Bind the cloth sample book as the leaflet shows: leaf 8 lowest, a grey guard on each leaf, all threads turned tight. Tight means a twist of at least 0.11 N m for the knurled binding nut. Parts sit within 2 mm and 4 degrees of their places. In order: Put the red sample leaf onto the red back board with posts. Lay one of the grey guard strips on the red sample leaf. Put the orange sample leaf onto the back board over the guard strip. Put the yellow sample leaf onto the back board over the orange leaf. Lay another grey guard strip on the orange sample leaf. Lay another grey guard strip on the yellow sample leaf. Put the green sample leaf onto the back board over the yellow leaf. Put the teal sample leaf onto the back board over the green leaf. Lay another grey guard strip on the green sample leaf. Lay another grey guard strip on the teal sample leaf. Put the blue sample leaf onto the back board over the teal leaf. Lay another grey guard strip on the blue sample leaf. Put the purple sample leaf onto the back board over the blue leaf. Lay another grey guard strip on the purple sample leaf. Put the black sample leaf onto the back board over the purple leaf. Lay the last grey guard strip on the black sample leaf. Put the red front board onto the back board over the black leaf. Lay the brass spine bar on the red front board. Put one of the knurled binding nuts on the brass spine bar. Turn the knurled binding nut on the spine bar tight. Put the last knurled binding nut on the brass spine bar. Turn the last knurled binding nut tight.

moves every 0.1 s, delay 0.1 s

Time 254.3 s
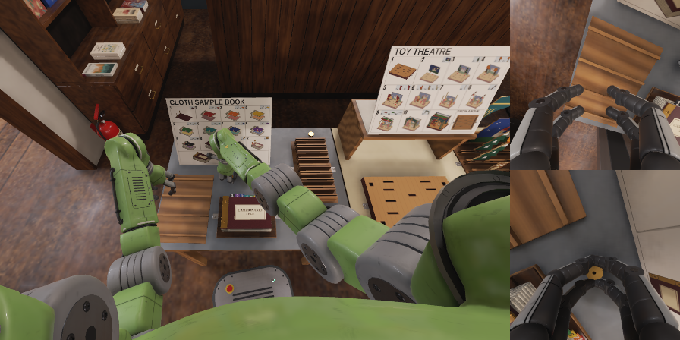C560 R473705361500600500536500593000t519496646i518503644m482503645r482496645e513613301 L416675330500600501595500531034t518525647i518475647m482475647r482525646e442621257 E490560

R501493499
hold
Rt499516491
R501499499m500480489
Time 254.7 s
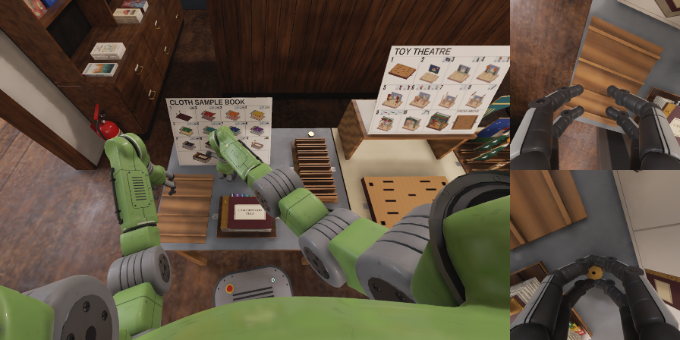C560 R473703361500600500536500593000t519496646i518503644m482502644r482496646e514613301 L416675330500600501595500531034t518525647i518475647m482475647r482525646e442621257 E490560

R501498499
R501494498500499500500i500480489
R502488496500498500500
R503481490500497500500
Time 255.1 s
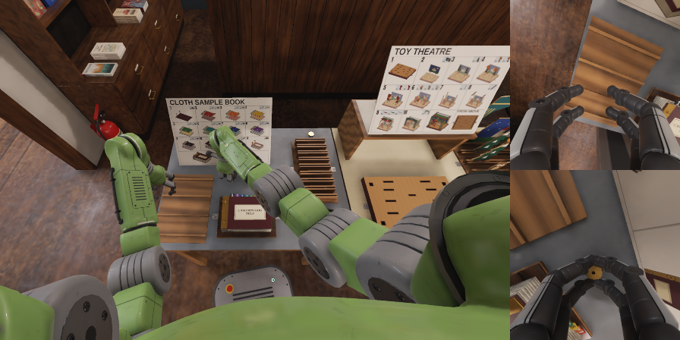C560 R473702361500600500535500594000t519496646i518502644m482502644r482495646e514612300 L416675330500600501595500531034t518525647i518475647m482475647r482525646e442621257 E490560

R504476483500496500500r500523487
R504474477500495500500
R505476471500495500500
R506482467499494499500
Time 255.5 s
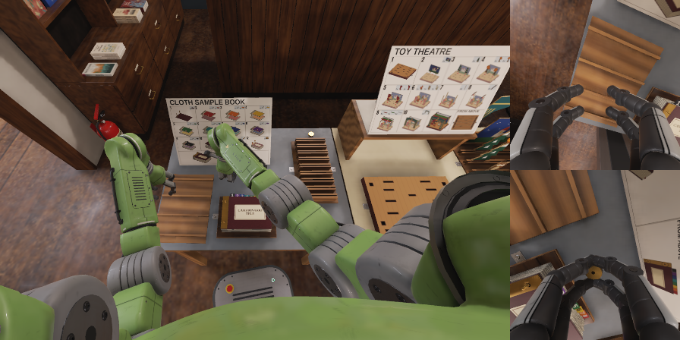C560 R474693354500600501530499595000t519496646i518502644m482501644r482495646e519614290 L416675330500600501595500531034t518525647i518475647m482475647r482525646e442621257 E490560

R507489464499494499500
R507494464499493499500r500523486
R507498464499494500500
R506501466499494500500
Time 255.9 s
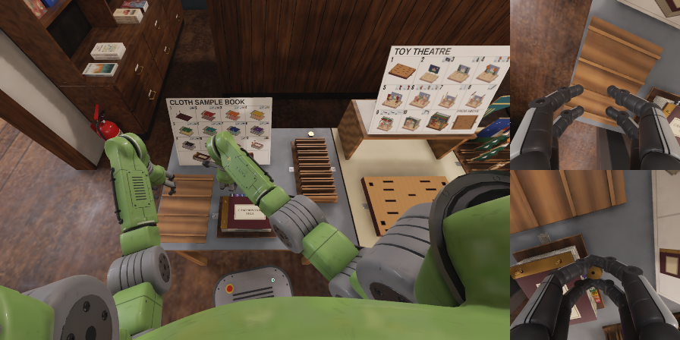C560 R477688340500600501521499598000t519496646i518501644m482501644r482495646e526616278 L416675331500600501595500531034t518525647i518475647m482475647r482525646e442621257 E490560

R506503469499495500500
R505503475499495500500
R504502482
R502501490500498499500
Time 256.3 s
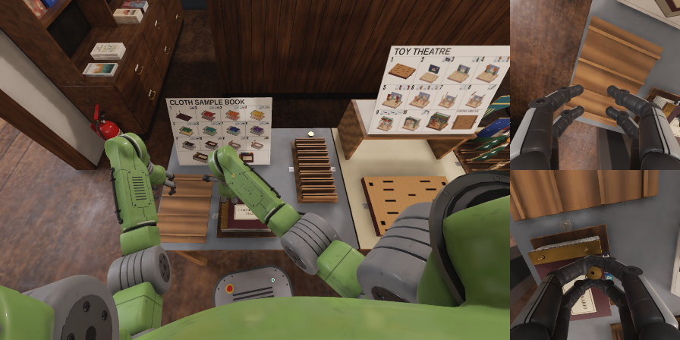C560 R478689329500600500514500599000t519496646i518501644m482501644r482495646e530617271 L416675331500600501595500531034t518525647i518475647m482475647r482525646e441621258 E490560

hold
hold
hold
R498500500497500501500
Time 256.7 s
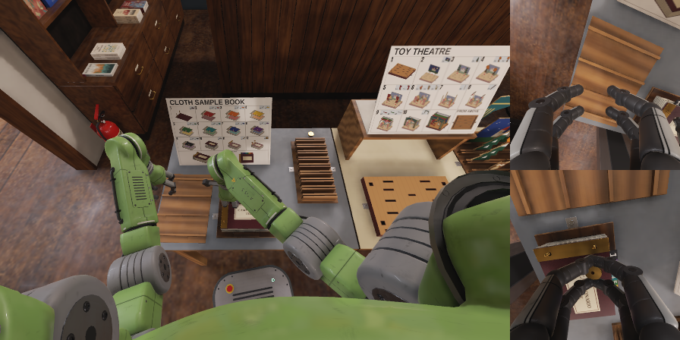C560 R479690327501600500513500599000t519496646i518501644m482501644r482494646e530617271 L416675331500600501595500531034t518525647i518475647m482475647r482525646e442621258 E490560

R494500501495500501500
R490500503492500501500
R487501503490500501500
R486501504491500502500
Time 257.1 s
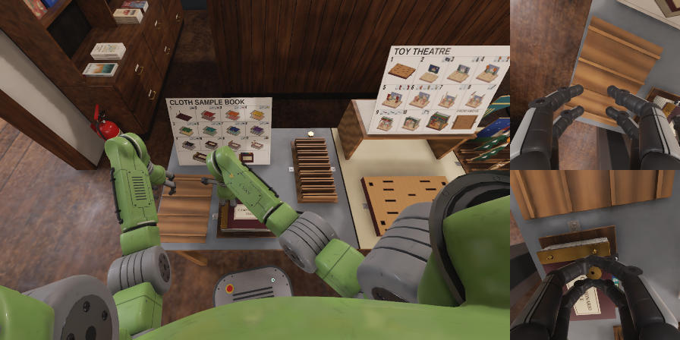C560 R475690328499600492513508599000t519496646i518501644m482501644r482494646e525616277 L416675331499600501595500531034t518525647i518475647m482475647r482525646e441621258 E490560

R488500503493501502500
R493500502496500501500
R497500500
R499502499500500500500
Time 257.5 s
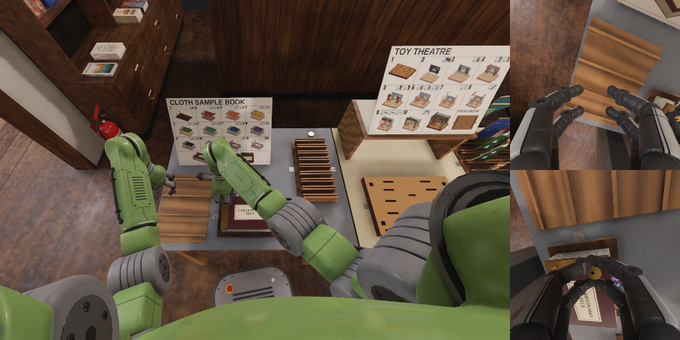C560 R471691329498598483513517598000t519496646i518501644m482501644r482494646e522614282 L416675330500600501595500531034t518525647i518475647m482475647r482525646e442621257 E490560

R499502499
R500503500
R501505500
R501505499
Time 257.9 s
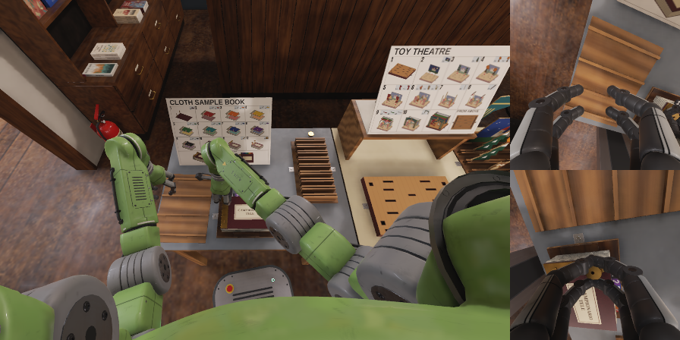C560 R470692329498599483513517598000t519495647i518501644m482501644r482494646e521615283 L416675331500600501595500531034t518525647i518475647m482475647r482525646e442621258 E490560

R502505498
R501502499
hold
hold
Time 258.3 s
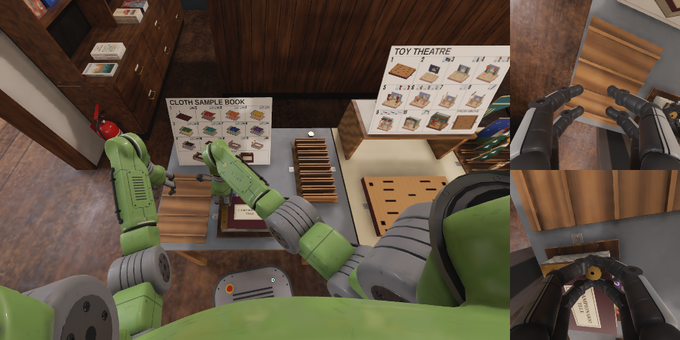C560 R471693329498599483513517598000t519495647i518501644m482500644r482494646e521615282 L416675331500600501595500531034t518525647i518475647m482475647r482525646e442621257 E490560

Rt499516491i500484491m500484491r500522488
Rt499506496i500495497m500496497r500510494
Rt500496499i500508502m500509502r500497499
Rt500492500i500513503m500513503r500492500
Rt500491501i500513503m500513503r500491501
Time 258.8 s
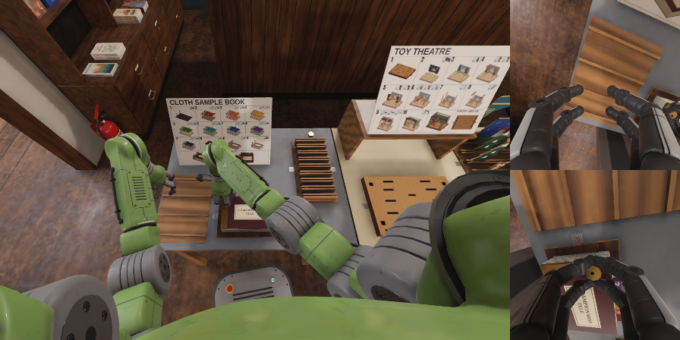C560 R471693329498599483513517598000t519491646i518506645m482507645r482492646e521615282 L416675331500600501595500531034t518525647i518475647m482475647r482525646e442621257 E490560

Rt499493501i500509502r500492501
Rt500498500i500503501m500503500r500494501
Rr500498500
Rr500501500
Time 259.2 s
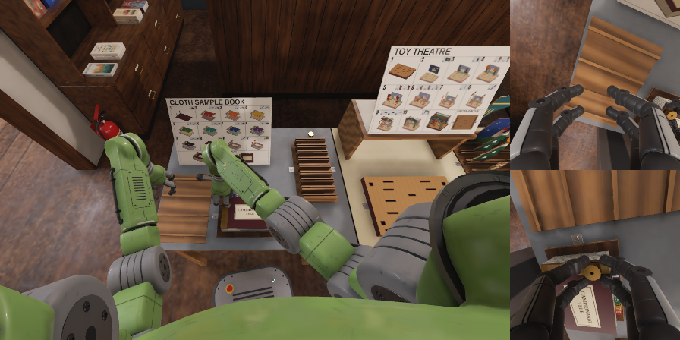C560 R470693329498599483513517598013t519485647i518514647m482514646r482485647e521615282 L416675331500600501595500531034t518525647i518475647m482475647r482525646e442621257 E490560

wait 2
R501499499502500500500
R501499498505501500500
R501499497507502499500
R501499497508502499500
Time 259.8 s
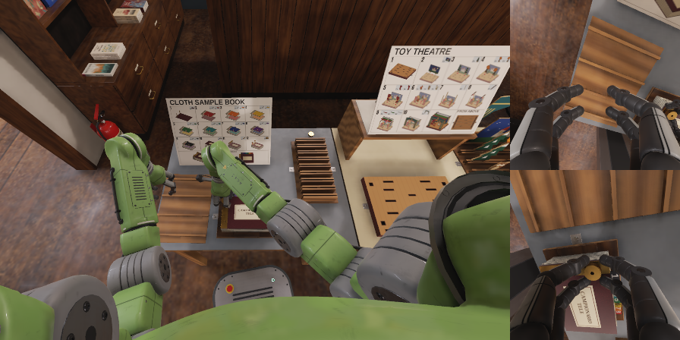C560 R471693329498599489515512598013t519485647i518514647m482514646r482485647e523616279 L416675330500600501595500531034t518525647i518475647m482475647r482525646e442621257 E490560

R500499496508501499500
R501498497507501499500
R501499498506501499500
R501499499
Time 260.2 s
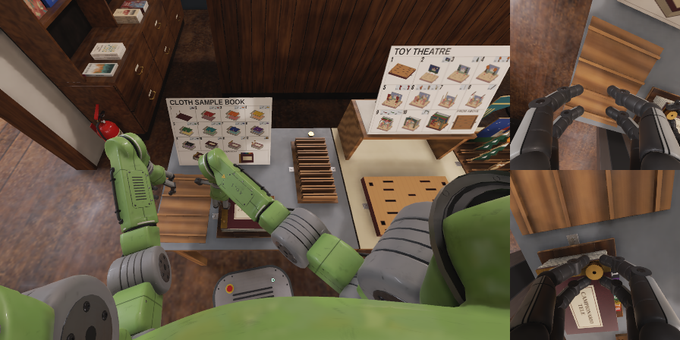C560 R471693328500600498517502599013t519485647i518514647m482514646r482485647e525618275 L416675331500600501595500531034t518525647i518475647m482475647r482525646e442621258 E490560

R500499499502500500500
hold
hold
hold
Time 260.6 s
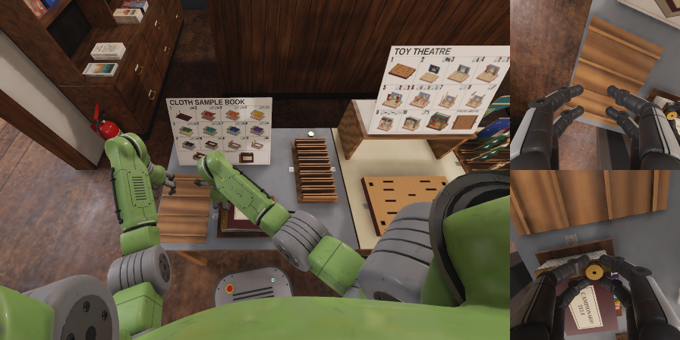C560 R470693328500600500517500599013t519485647i518514647m482514646r482485647e525618274 L416675331500600501595500531034t518525647i518475647m482475647r482525646e442621257 E490560

R501500499500501500500t500505500i500494500m500496500r500505500
R501500499500502500500
R501499499500504500500t500505500i500494500m500496500r500505500
R501499499500505500500t500505500i500494500m500495500r500506500
R501499499500506500500t500505500i500495500r500505500
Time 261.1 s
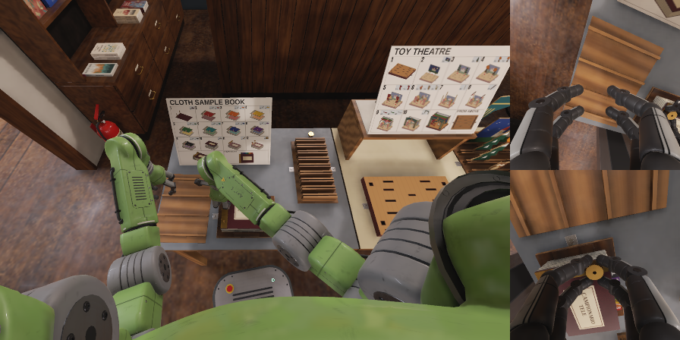C560 R470693328500600500521500598002t519491647i518509647m482510646r482490647e525618274 L416675331500600501595500531034t518525647i518475647m482475647r482525646e442621257 E490560

R501500499500510500500t500505500m500495500r500505500
R501500500500528500500t500503499i500494498m500496499r500505498
R501500500500548500500t500508496i500486493m500489495r500513494
R501499499500560500500t500512494i500481490m500484492r500517491
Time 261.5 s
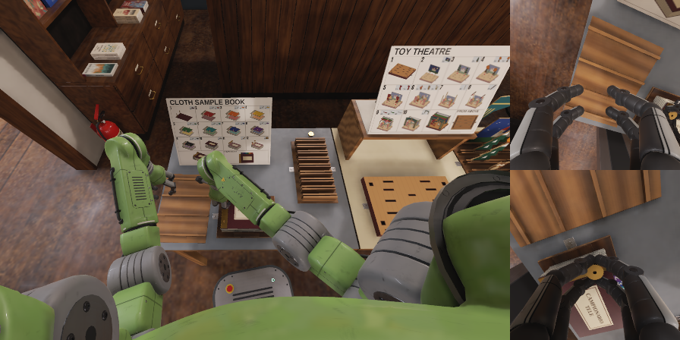C560 R471693328500600500547500588000t519493647i518506648m482507647r482494647e525619275 L416675331500600501595500531034t518525647i518475647m482475647r482525646e442621258 E490560

R500499499500562500500t499513493i500481490m500482491r500518491
R500499499501562500500t499513494i500482490m500481490r500519490
R501499499501562500500t499514493m500480489r500520489
R501499500501563500500i500481490m500483491
